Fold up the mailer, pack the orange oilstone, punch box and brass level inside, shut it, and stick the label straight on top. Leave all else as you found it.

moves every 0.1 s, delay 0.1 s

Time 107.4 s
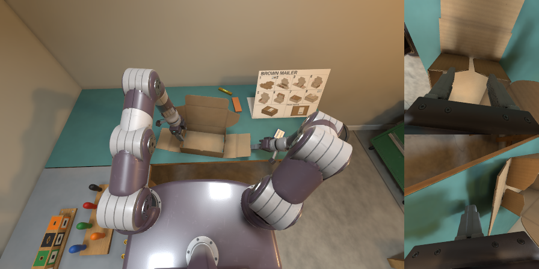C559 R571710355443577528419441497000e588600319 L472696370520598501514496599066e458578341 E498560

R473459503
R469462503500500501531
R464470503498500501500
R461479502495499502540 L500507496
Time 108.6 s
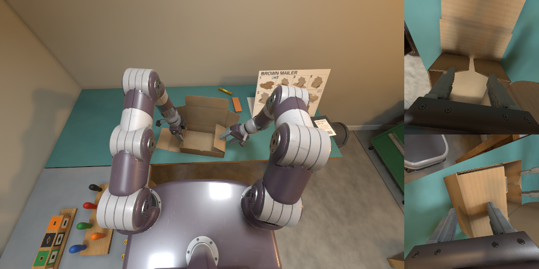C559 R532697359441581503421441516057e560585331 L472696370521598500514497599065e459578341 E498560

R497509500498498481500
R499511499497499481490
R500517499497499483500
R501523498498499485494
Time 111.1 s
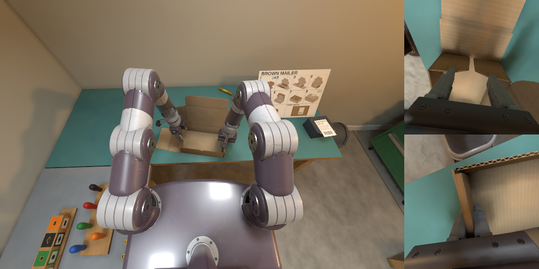C559 R533713359493600494401494514015e540588341 L473696370521598500514497599066e459578340 E498560

R502500498498500490500
R501501499499500491500
R500501499499500496500
R499500499500501501493
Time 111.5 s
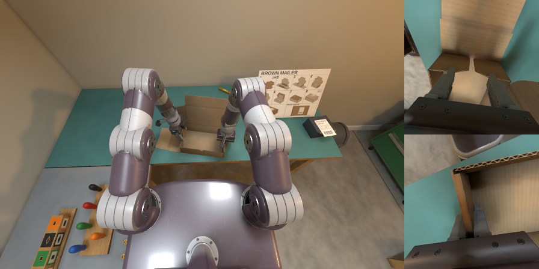C559 R533713359501600493401502514014e536587343 L472696370521598500514497599065e459577340 E498560

R499500499500501504493
R499500500500501505494
R500500500501501506500
R499500500501501509500
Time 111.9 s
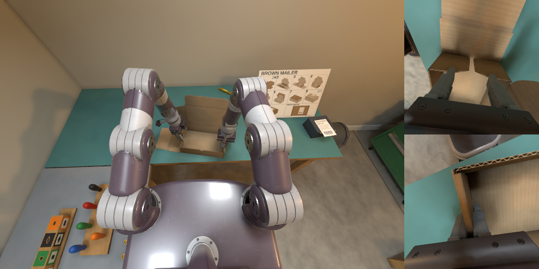C559 R533713359498600493401499514013e537587343 L473696370521598500514497599065e459578340 E498560

hold
hold
hold
hold
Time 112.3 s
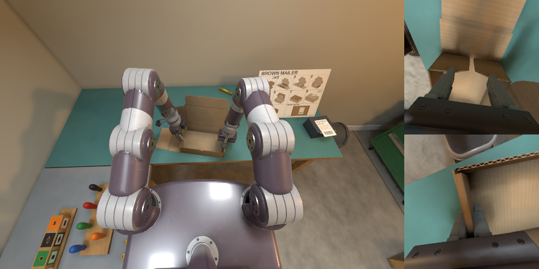C559 R533713358493600494401494515014e539587343 L473696370521598500514497599066e459577340 E498560

hold
R501501500499500499500 L502506496
R501502501499500495500 L504505496
R500502501499500496500 L506504496
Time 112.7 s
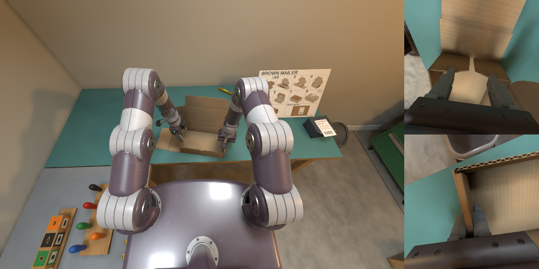C559 R534713358497600493401498514013e538587343 L473696370521598500514497599066e459577340 E498560

L506503497
hold
L501501498
L500489498
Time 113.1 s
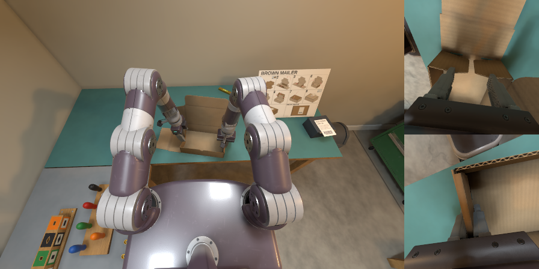C559 R533713359499600493401500514013e536587344 L474696370520598500514497599067e460577340 E498560

R499502502 L498477499499498499491
R500501506501501503500 L488480504496486495500
R501501511501500505500 L477490509492474492492
R502501514501500506500 L471496512490468490500
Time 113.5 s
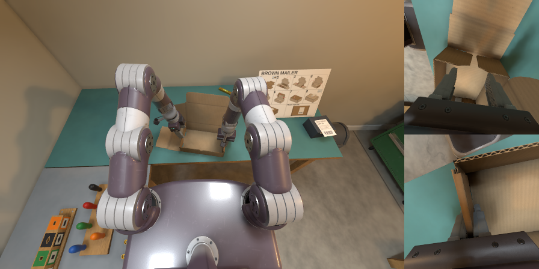C559 R533713360497600493401498515013e537588344 L471689371525597499500501600050e457573338 E498560

R503501515501500507500 L471497513490467490492
R503501514502500507500 L471496513490466490500
R503501514501500507500 L471496513490467490491
R504500514501500506500 L471496514490467490500
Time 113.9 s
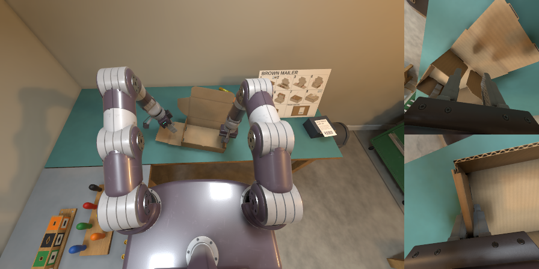C559 R535713366488599494402489514013e543589344 L458688376540592501454519587033e444576339 E498560

R503500513501501506500 L471497514490467490492
R502500509501501504500 L470497514491467491500
L470498513491468491475
L469503512491473490500
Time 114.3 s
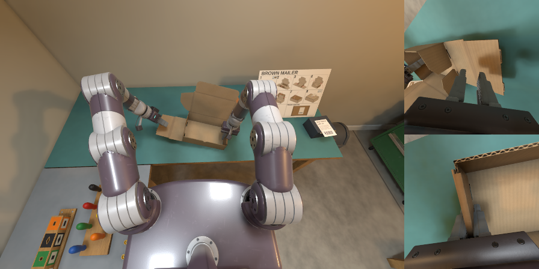C559 R535713371482598495403483514013e547592345 L446687382550586510424539552011e431581338 E498560

L468510511491479490500
L468520509492489490500
L470526505494498491500
L481519501497502494500
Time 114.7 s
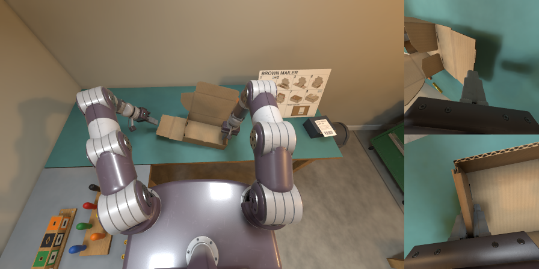C559 R536713371482598495403483515013e547592345 L432693387560579512421556525000e420593337 E498560

hold
hold
hold
L501499499
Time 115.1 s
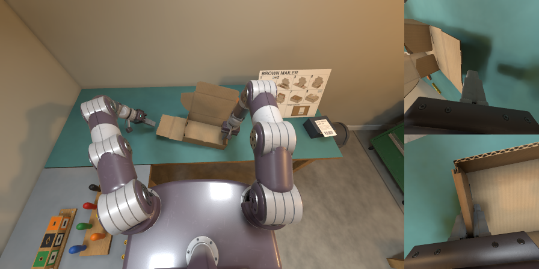C559 R536713371482598495403483515013e547592345 L428696387563577510423559526000e416604337 E498560

hold
L501499499
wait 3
L503519502
L507536505
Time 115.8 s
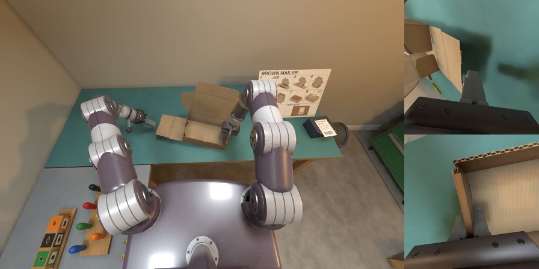C559 R536713371482598495403483515013e547592345 L429696387563577510423559526000e416604337 E498560

L516529502
L523510498
R501500499 L522489498
R501500499500500500500 L517474500
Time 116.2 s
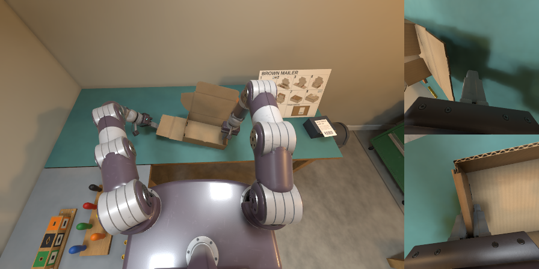C559 R536713371482598495403483515013e547592344 L434707388563577510423559526000e419613338 E498560

R500501499499500495500 L515470499
R500502498499500491500 L519473497
R499503498499500489500 L524478495
R499503499499500489500 L529480495500501500533
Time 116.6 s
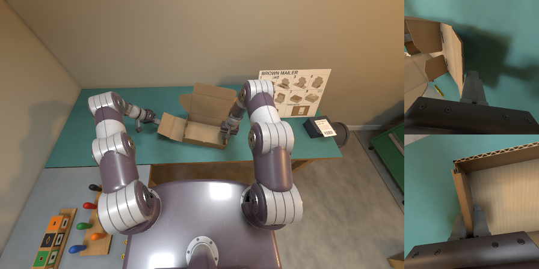C559 R536713371489599494402490515013e544591345 L442696388562577511423558526000e423599340 E498560

R499503499499499493500 L536481494501501500500
L540482493503500499540
L542490494506500499523
L541500495509501498517
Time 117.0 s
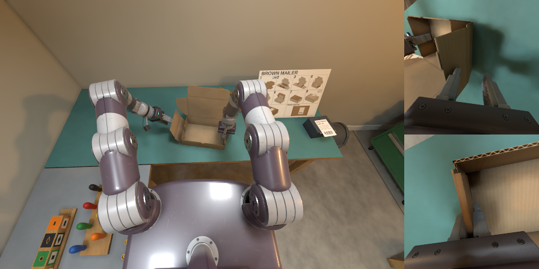C559 R535713371499600493401500514013e539592345 L456688386562577512423558528046e432587340 E498560

L537509493509501498500
L531514490507500499500
L524517488504499501500
L518518486502499503495
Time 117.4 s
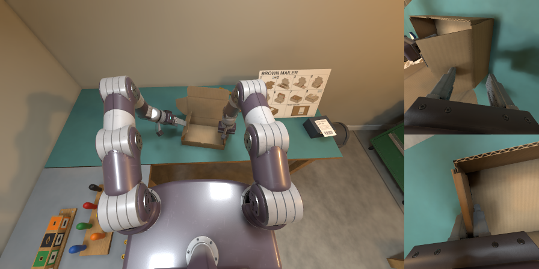C559 R535713371499600493401500514013e539592345 L471691383564574521424556535062e440586342 E498560

L512515489501497509500
L505512495502494515496
L502509499503493517500
L500510501503493518490
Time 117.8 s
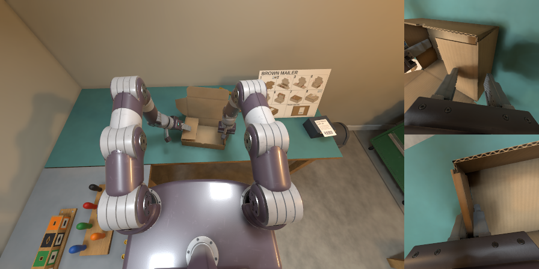C559 R535713371499600493401500513013e539592345 L477696380556579525418548533054e448585342 E498560

R500503499501501500500 L500517502502493516500
L499524501501494513493
L498527500501497509500
L498526500501499505500
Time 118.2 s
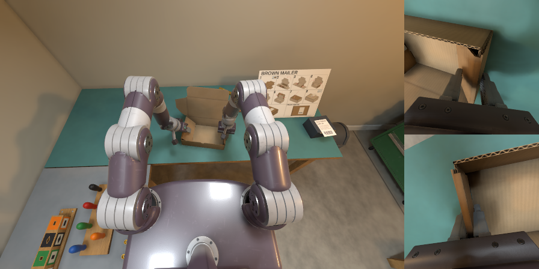C559 R535713371499600493401500514013e539592345 L477702381534588533407526525038e457586342 E498560

L498517502501497508500
L499507502502494513497
L501502501503493516500
L500501500503493516489
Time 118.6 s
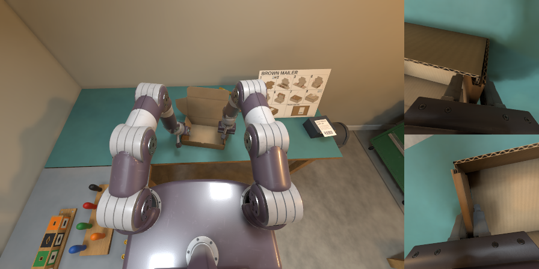C559 R535713371499600493401500514013e539592345 L476711381519591536403512520035e464592341 E498560

L497500500
L496499500500499503490
L495499500500501500490
L494499500500501500490
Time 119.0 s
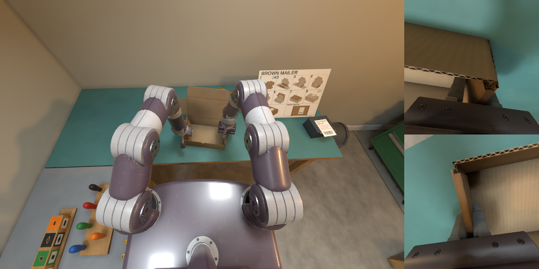C559 R535713371499600493401500514013e539592345 L475711382505592539401500514025e469592339 E498560

L495498501500501499490
L496499501500501498490
L497499501500502497491
L498499500500502497492
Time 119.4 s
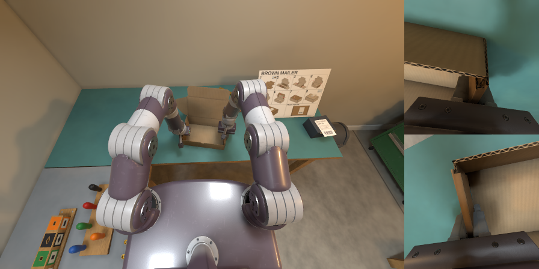C559 R535713371499600493401500514013e539592345 L474711381509592538401503516016e466592339 E498560

L499498499500502497493
L499498498500501498493
hold
hold
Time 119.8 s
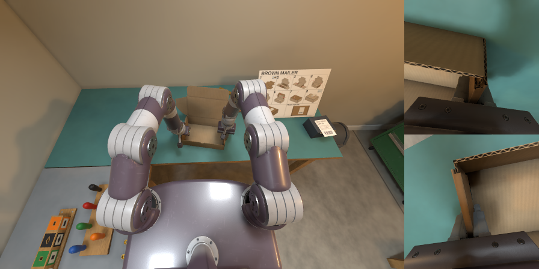C559 R534713371499600493401500515013e539591345 L474711382510592538401504516014e465592339 E498560

hold
hold
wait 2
R500502498493499500510 L500497500504500499510
R500502498487499499504 L499497501507498502503
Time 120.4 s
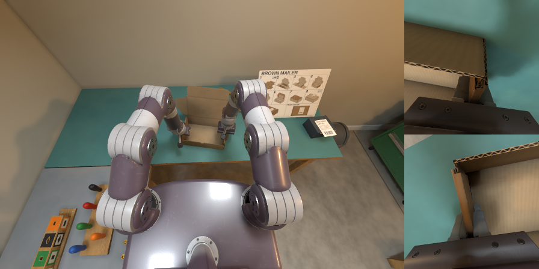C559 R535713371499600493401500514013e539591345 L473711382510592538401504516014e465592339 E498560

R499501499485498498500 L499496503510497503500
R499500499486498498500 L498498502509496504500
R499502499490499499500 L498501502506497503500
R499506499 L499505500
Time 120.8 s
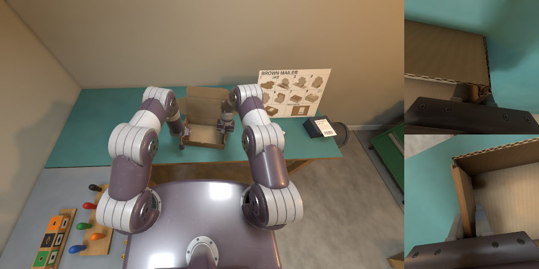C559 R534713371501597475401504512019e538599347 L473710383503587549401497511017e468593337 E498560

R499509499 L500509499
R499510498 L500511499
L500511499
R499505499 L500509499
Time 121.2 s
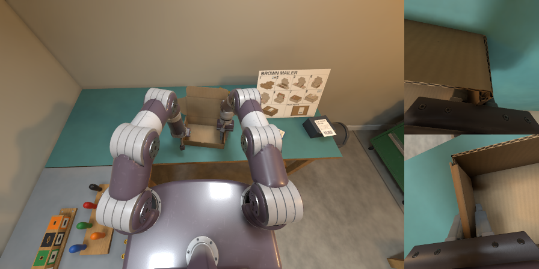C559 R534715372500596472401504512019e538603348 L473711384502587550401496510018e469594339 E498560

R499500499 L500503500
R499495499502500499512 L500498500501500500513
R499489504512500500500 L501494497495501498500
R498485507521501501500 L502491494490502497500
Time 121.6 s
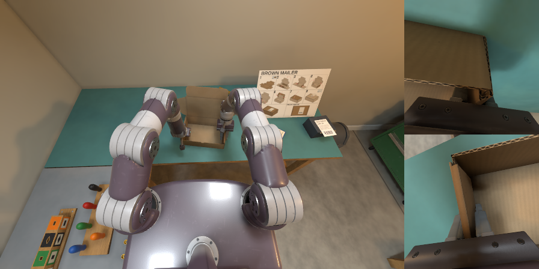C559 R534714371500596472401503512023e538601347 L472710383502588548401496511026e469593337 E498560

R499487504517501501500 L500492495492502498500
L499496497
L500499499500500500500
hold
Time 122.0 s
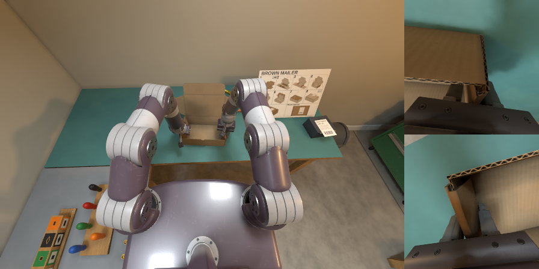C559 R534710373498600493401499513031e538590345 L473708381505592538401500513031e467589338 E498560

hold
L499499499
hold
hold
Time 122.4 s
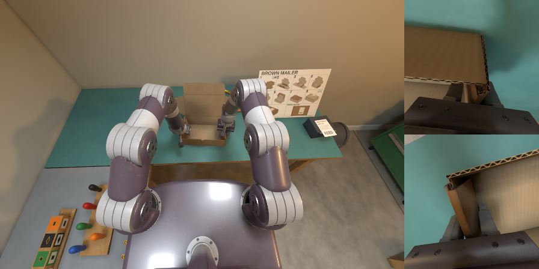C559 R534710373499600493401500513031e538590344 L473708381505592539401500513031e467589337 E498560

hold
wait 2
R501499497
R501498497
hold
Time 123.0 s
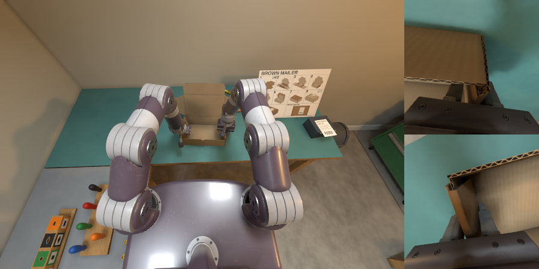C559 R534710373499600493401500513031e538590344 L473708381505592539401500513031e467589337 E498560

hold
hold
R500503499500498500500 L500502500503498500497
R500507499500496500500 L500504500507496499500
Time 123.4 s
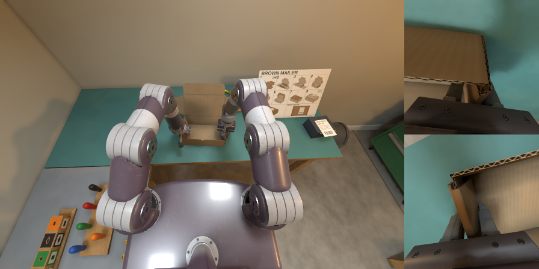C559 R534710373499600493401500513031e538590344 L473708381505592539401500513031e467589337 E498560

R499508499500496500500 L500505499509496499500
R499507499500497500500 L500504499508496500500
R500504499501498499500 L499502499505498500500
hold
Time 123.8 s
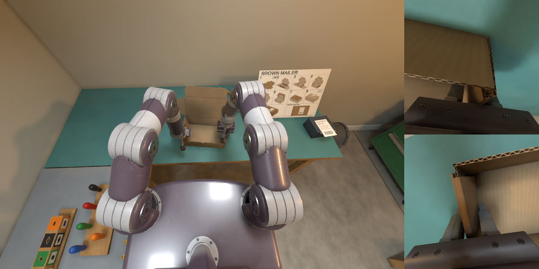C559 R534714373499600493400499508031e538593345 L473710381503587548400500507028e469593337 E498560

R500500499500500500500 L500501498
L500501498500500500472
R500499499
L499501499
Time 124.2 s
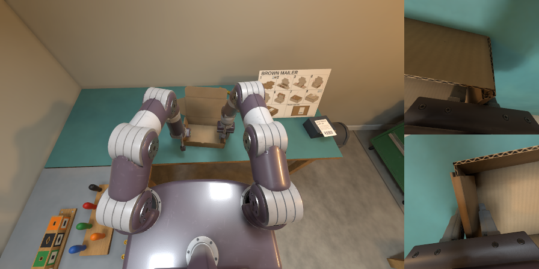C559 R534714373499600493400500507031e538593345 L473710381504587549400500507018e469593337 E498560

hold
hold
hold
R500499498499499500500 L499501500501499501500
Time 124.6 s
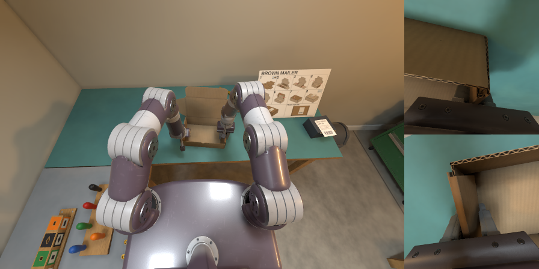C559 R534714373499600493400500507031e538593345 L473710381504587549400501507013e468593337 E498560

R499499495495499500500
R499498492492500501500
R499498490490500501500
R499498490489500500500
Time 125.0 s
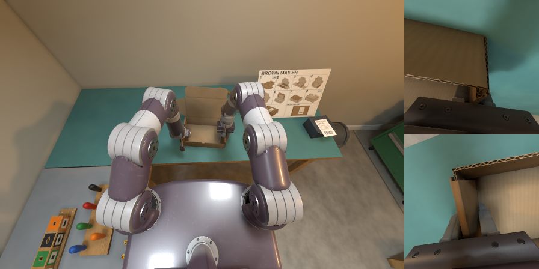C559 R533714371499599487400500506031e538594346 L473710381504587549400500507013e468593337 E498560

R499498489489500500500
R499497490490500501492
R500498493493500501500
R501500497497500500490
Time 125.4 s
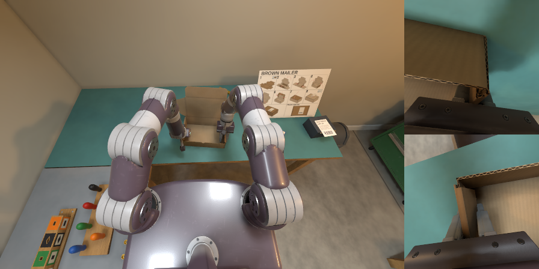C559 R533713367498595470400500506023e538598347 L473710381504587549400500507013e468593337 E498560

R502500499
hold
R501500499
R501500499500500499497
hold
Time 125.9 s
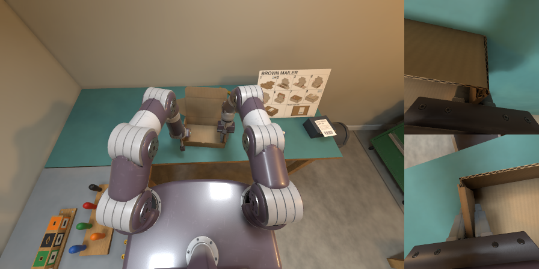C559 R534713367497595469400499507016e539599347 L473710381504587549400500507013e468593337 E498560

R501500499500500499492
R501500499500500500492
R500500499500500500493
R500500499500500499493
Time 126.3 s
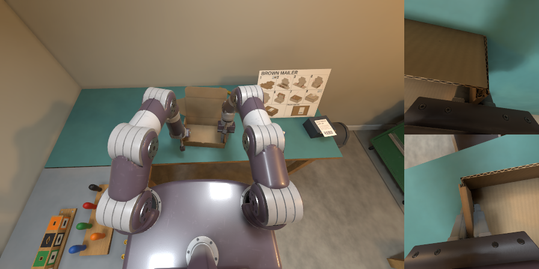C559 R534713367497595469400499507013e539599347 L473710382503587549400500507013e468593337 E498560

R500500499500500500494
hold
hold
hold
hold
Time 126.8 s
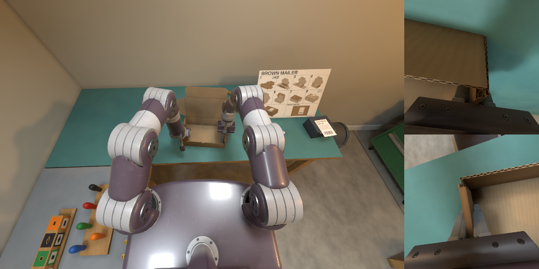C559 R534713367497595469400500507013e539599347 L473710382504587549400500507013e468593337 E498560

R501500499500499498510 L499501499501498502510
R503500499500498496504 L497501499501497503504
R504499499500498495500 L496500500501497504500
R505499499500499496500 L495500499500497504500
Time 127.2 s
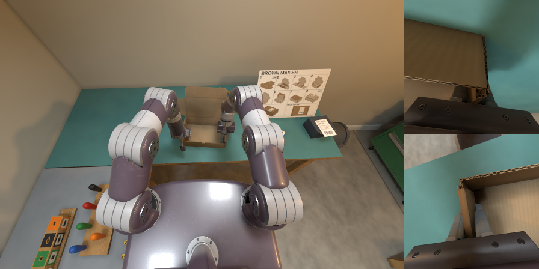C559 R534713367501595469400503505018e538599347 L472710381500587550400497505018e469593337 E498560

R503500499500499497500 L496502500501498503500
R502503499 L497504500
R502505499 L497506500
R502507499 L497508500
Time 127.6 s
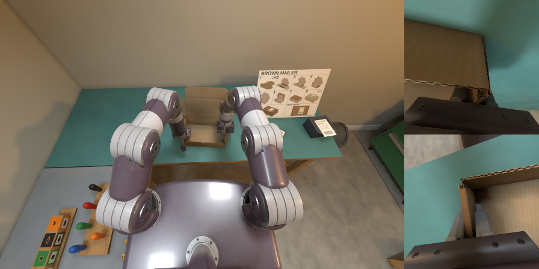C559 R535713367504595469400506504018e537600347 L472710382497586550400494504019e470593337 E498560

R502507499 L497510499
R502507499 L497511499
R502506499 L497511499
hold
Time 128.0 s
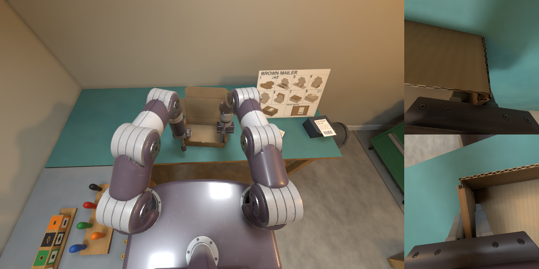C559 R535715368504595469400506504018e537601348 L472711383497586550400495504019e470594338 E498560

hold
hold
L497509500
hold
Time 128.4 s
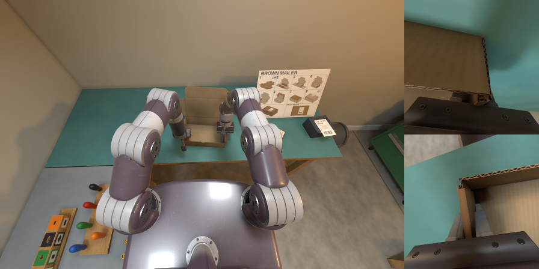C559 R535715368504595469400506504018e537601348 L472711383497587549400494504018e470594338 E498560

R500502499499501501508
R497498499500502503500
R495496499500502504500
R496495500499501504500
